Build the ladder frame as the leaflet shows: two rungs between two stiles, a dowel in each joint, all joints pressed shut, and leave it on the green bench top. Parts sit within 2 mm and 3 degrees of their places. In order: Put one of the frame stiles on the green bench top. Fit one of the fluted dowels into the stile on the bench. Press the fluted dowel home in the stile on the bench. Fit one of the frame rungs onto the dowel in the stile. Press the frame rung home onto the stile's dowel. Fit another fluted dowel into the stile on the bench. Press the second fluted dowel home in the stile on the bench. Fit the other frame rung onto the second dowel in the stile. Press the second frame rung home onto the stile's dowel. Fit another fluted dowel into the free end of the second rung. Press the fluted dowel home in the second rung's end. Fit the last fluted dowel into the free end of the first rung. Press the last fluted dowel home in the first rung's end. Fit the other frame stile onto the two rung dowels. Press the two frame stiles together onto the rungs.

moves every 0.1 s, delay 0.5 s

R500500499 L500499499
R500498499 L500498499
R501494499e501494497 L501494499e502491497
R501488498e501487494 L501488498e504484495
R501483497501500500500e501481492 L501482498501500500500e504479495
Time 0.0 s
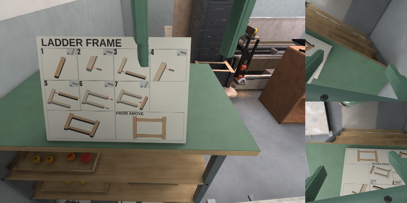C540 R513520296500600499403500476110e580490293 L403541297501600500403501477110e376509234 E486539

R501479497e501478491 L500479498e505476495
R500475499e500475490 L500475499e506473496
R500472500e499473488 L500471499e508471496
R501474499e499475489 L501474499e507473497
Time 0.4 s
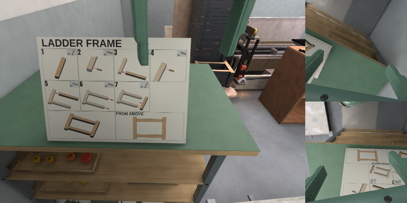C540 R513520297500600499403500476110e580489293 L403541298501600500403501477110e377507234 E486539

R501478499e500478491 L501478499e505477497
R500481499e500479493 L500481499e504479498
R500480500e500478493 L500480500e504478497
R500478499e500477493 L500478500e505477498
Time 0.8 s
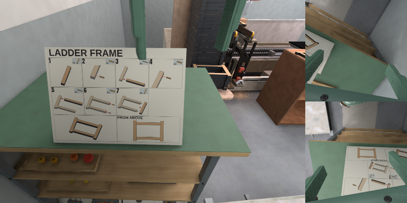C540 R511519301500600500403500476110e579488293 L402540302501600501403501477110e379505237 E486539

R500476499e500476493 L500476499e505476498
R500477500e499476493 L500477499e505476497
R500477500e499476493 L500477500e505475498
R500477500e500477493 L501477500e505476498
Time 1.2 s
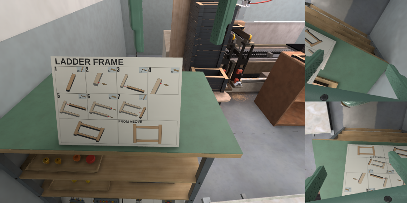C540 R511519305501600500403500476110e578488294 L401540306501600501403501477110e380505240 E486539

R501477500e499477493 L501477500e505476498
R501479500e500478494 L500479499e504478498
R500480500e500478495 L500479500e504479499
R500478500e499477494 L500478500e504478499
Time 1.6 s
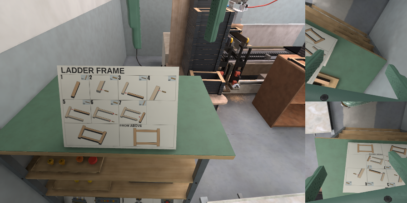C540 R510519309500600500403500476110e576487295 L400540310501600501403501477110e381504243 E486539

R500478500e499477494 L500479500e505477499
R500478500e499478495 L500479500e504478499
R500478500e499478495 L500478500e504478500
R500478500e499478495 L500478500e504478500
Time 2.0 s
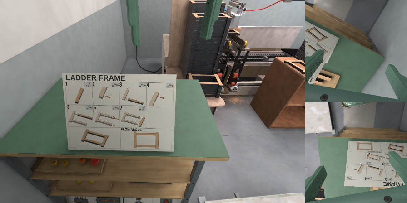C540 R509519313500600500403500476110e575487296 L400540314501600501403501477110e382504246 E486539

R500480500e499479496 L500480500e504479500
R500482500e499479497 L500482500e503480500
R500485500e500481498 L500485500500500500500e501482500
R500489500e501486499 L500489500e501487500
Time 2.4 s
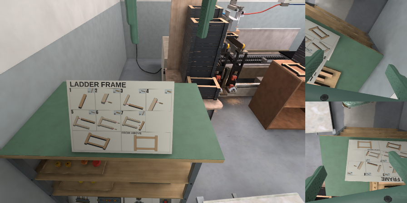C540 R508519316500600500403500476110e574487296 L399540317501600501403501477110e383504248 E486539

Re500493500
hold
hold
R500499500
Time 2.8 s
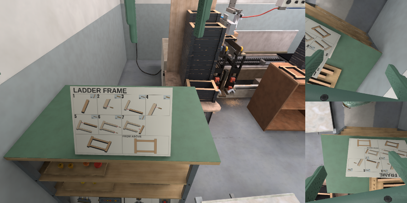C540 R507521319500600500403500476110e573487297 L398542320501600501403501477110e384504251 E486539

hold
hold
R503500499500503500500 L506501501499502500500
R506502499499507500500 L513505503499506500500
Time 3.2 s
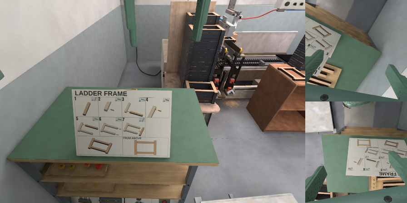C540 R507522319500600500403500476110e573487298 L398543320501600501403501477110e384505251 E486539

R512505500500514500500 L526511507498511500500
R517507500500521500500 L538516510497516500500
R521509499500526500500 L546519512497521499500
R523510499500528500500 L550522511496524499500
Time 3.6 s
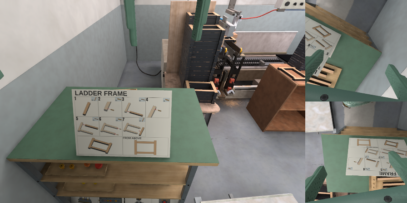C540 R507522319500600500402500478110e573488298 L399543320501600501403501477110e384505252 E486539

R522510499500529500500 L550523509496526500500
R522510499500530500500 L550524507496527501500
R522511499500529500500 L548523505496527501500
R523511499500529500500 L546523503496528501460
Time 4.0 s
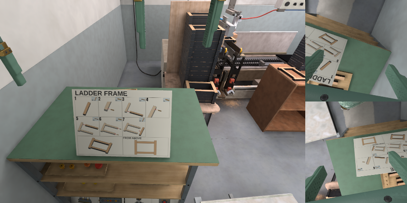C540 R514525319500600499400500505110e580490298 L413549324501600497400501499110e389507259 E486539

R523510499500529500500 L544523501497528501460
R522510499500529500500 L541522499497528501460
R522510499500529500500 L539521499497528502460
R522511499500529500460 L538521498497528503460
